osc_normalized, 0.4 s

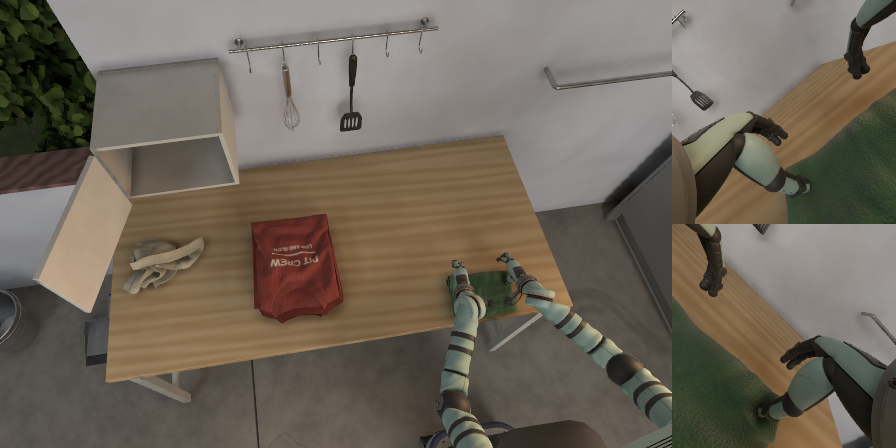R 663 -71 855, 33 7 -94, 94 1 33, 60, tips 13 3 104, 18 76 105, 3 76 105. L 662 82 855, 33 -15 -93, -94 -1 -33, 60, tips 13 -3 105, 18 -76 106, 3 -76 105. Base. Camera 154 579 2335, 46 -7 -89, -14 -99 0

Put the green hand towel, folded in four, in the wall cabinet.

[-0.095, -0.007, 0.255, -0.009, -0.199, 0.000, -0.74, 0.000, -0.017, 0.000, 0.000, 0.010, 0.000, 0.000, 0.005, 0.000, -0.089, 0.000, 0.255, 0.000, -0.201, 0.001, -0.73, 0.000, 0.010, 0.000, 0.000, -0.011, 0.000, 0.000, -0.010, 0.000, 0.000, 0.000, 0.000]
